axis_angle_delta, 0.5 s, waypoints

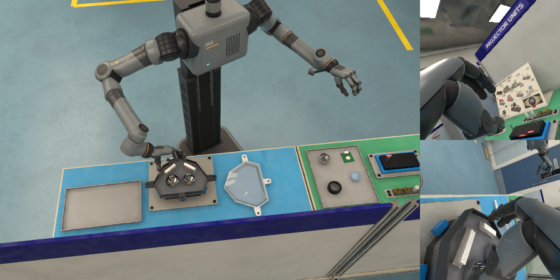R 362 -398 978, 46 12 -88, -12 99 7, 96, tips 17 -11 122, 29 104 124, 6 105 124, -13 41 66. L 508 439 1106, 77 6 -63, -63 -7 -77, 41, tips 17 -19 123, 26 -76 125, 6 -75 124, -13 -40 67. Base. Camera 1148 -624 2322, -50 27 -82, 50 87 -2

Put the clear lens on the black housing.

right position: 11.9 11.0 -0.2; rotation: -0.23 0.97 0.03 5.7; thumb: 0.0 0.0 0.0; index: 0.0 0.0 0.0; middle: 0.0 0.0 0.0; ring: 0.0 0.0 0.0
left position: -0.7 -19.1 -6.1; rotation: -0.55 0.70 0.45 23.1; gripper: 9.6; thumb: 0.0 3.0 -0.1; index: 0.3 -2.9 -0.1; middle: 0.0 -3.0 0.0; ring: 0.0 0.0 0.0
base: 0.0 0.0 0.0
